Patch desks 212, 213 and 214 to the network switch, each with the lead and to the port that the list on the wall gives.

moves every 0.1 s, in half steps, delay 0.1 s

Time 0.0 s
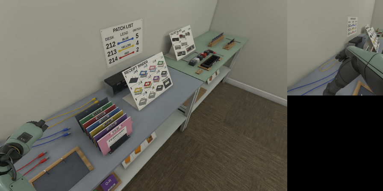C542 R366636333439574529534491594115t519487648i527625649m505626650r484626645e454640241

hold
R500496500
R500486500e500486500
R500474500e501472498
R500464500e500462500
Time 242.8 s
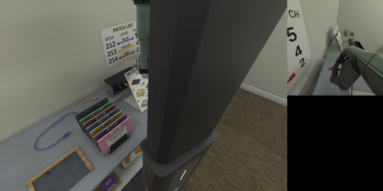C542 R508635538475588540581497559000t523544628i525569631m508553577r487551567e503589408

R478500502 B499500491
R478500502500498500500 B499500491
R475500500500496500500 B499500490
R472500500500496500500t503520489i504479485m500501499 B499500489
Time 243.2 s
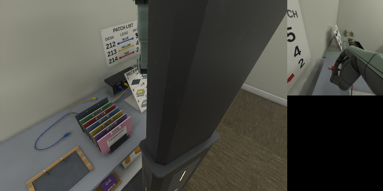C542 R509635538475588540581497559000t523544628i525569631m508553577r487551567e503588408

R472498500500496500500 B499500489
R469498501500496500500 B499500488
R467500502500494500500 B498500487
R467500502500494500500 B498500487
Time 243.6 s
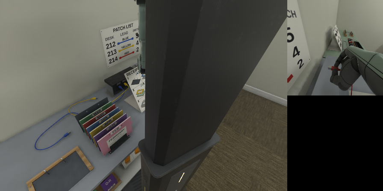C542 R510635538475588540581497558000t523544628i525569631m508554576r487551567e504588408

R466498499500496500500 B499500486
R463498500500496500500 B499500485
R460500503500494500500 B498500485
R458500502500494500500 B498500485
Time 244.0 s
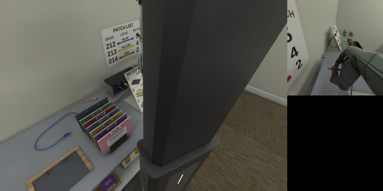C542 R511635538476588540581496558000t523544628i525569631m508554576r487551567e505588408

R456500501500494500500 B498500484
R456500501501494503500 B498500483
R455500502501492503500 B498500483
R453500501500492500500 B498500483
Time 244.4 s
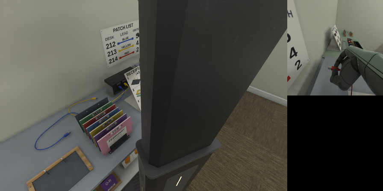C542 R512635538475588540582497558000t523544628i525569631m508554576r487551567e506588408

R452498503500494500500 B498500482
R451500502500494500500 B498500481
R449500501500492500500 B498500481
R447500500500492500500 B498500480
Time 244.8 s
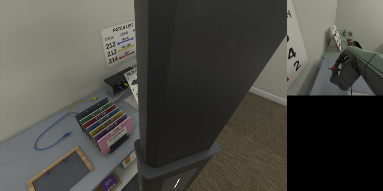C542 R513635538475588540582497557000t523544628i525569631m508554576r487551567e507587408

R446500502500492500500 B498500480
R443500503500492500500 B497500479
R443500503500492500500 B497500479
R442498502499492502500 B498500479
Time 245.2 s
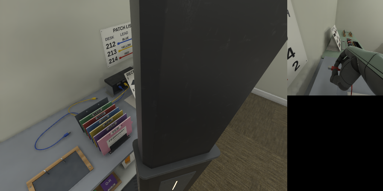C542 R513635538476588540582496557000t523544628i525569631m508554576r487551567e508587408

R439498502499490502500 B498500479
R441500503500490500500 B497500478
R439500502500492500500 B497500477
R439498502500492500500 B498500477
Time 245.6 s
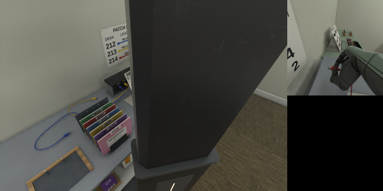C542 R514635538476588540582497557000t523544628i525569631m508554576r487551567e509586408

R437500501500490500500 B498500477
R435502502500490500500 B497500477
R435500502500490500500 B497500477
R435498502502490501500 B497500477
